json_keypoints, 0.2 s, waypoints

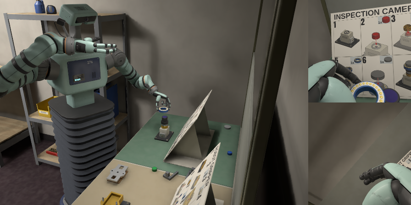R 491 -92 1446, -10 99 5, 97 10 -22, 81, tips 13 -10 103, 18 89 104, 3 90 105. L 359 337 1006, 50 -34 -80, -56 -83 0, 35, tips 13 -6 105, 13 -69 105, 6 -38 53. Base. Camera 1325 -565 1589, -70 60 -38, 65 76 0
{"right": {"points": [502.7, -211.1, 1440.6, 442.4, -97.0, 1457.4, 539.9, -86.5, 1434.9], "thumb": [12.6, -10.3, 103.3], "index": [17.8, 89.0, 104.3], "middle": [3.4, 89.6, 105.3]}, "left": {"points": [298.9, 377.9, 1101.7, 343.5, 314.6, 1006.0, 374.3, 360.0, 1006.1], "thumb": [13.1, -5.7, 105.0], "index": [12.9, -68.7, 105.4], "middle": [5.7, -37.6, 53.3]}, "base": [0.0, 0.0, 0.000]}

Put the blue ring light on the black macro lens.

{"right": {"points": [503.7, -210.9, 1440.3, 443.7, -96.6, 1456.9, 541.3, -86.5, 1434.3]}, "left": {"points": [316.1, 367.1, 1083.2, 374.3, 303.8, 997.1, 396.5, 336.5, 997.1], "thumb": [14.4, -23.6, 103.9], "index": [14.1, -53.5, 103.4], "middle": [5.8, -37.1, 53.9]}}
